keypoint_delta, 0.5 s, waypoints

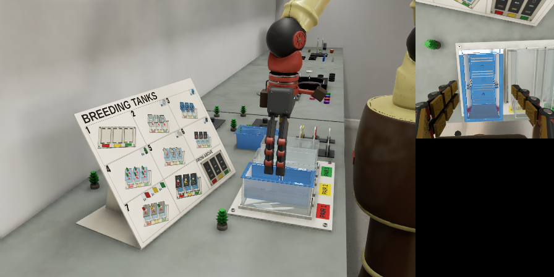R 163 357 830, 0 100 1, 30 -1 95, 101. Base. Camera 479, 0 34 94, 100 1 0

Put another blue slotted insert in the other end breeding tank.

R503459609502500505498500496 B500500499
